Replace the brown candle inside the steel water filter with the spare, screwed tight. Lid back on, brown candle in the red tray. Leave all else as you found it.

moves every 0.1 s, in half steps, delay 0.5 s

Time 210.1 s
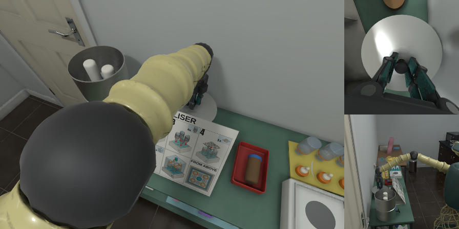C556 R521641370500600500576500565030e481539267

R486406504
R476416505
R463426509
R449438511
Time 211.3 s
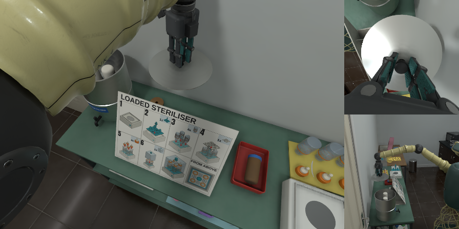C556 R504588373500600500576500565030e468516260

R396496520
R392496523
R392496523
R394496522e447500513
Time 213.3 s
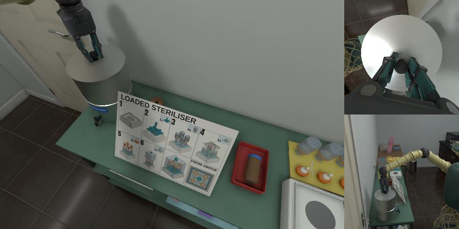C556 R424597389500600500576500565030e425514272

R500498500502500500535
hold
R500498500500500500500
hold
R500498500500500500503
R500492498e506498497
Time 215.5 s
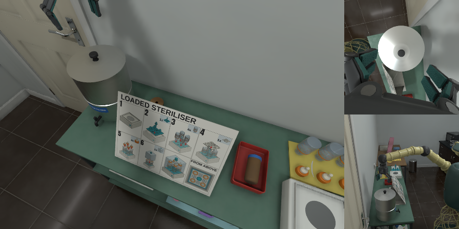C556 R425566389500600501576500565112e427510269

hold
hold
hold
hold
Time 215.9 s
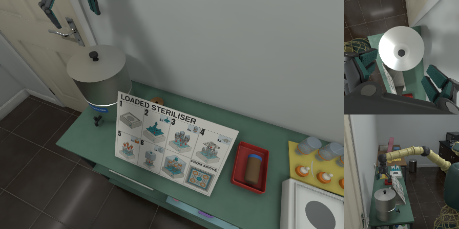C556 R425565389500600501576500565112e427510269

hold
hold
hold
hold
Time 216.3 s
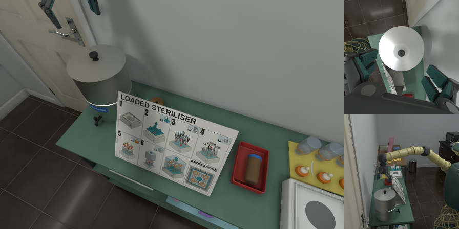C556 R425565389500600501576500565112e427510269

hold
hold
hold
hold
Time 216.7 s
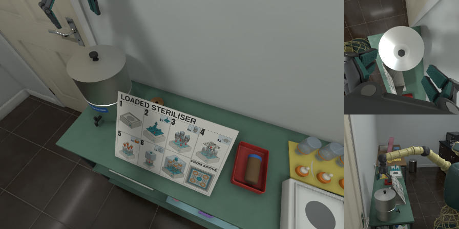C556 R425565389500600501576500565112e427510269

done
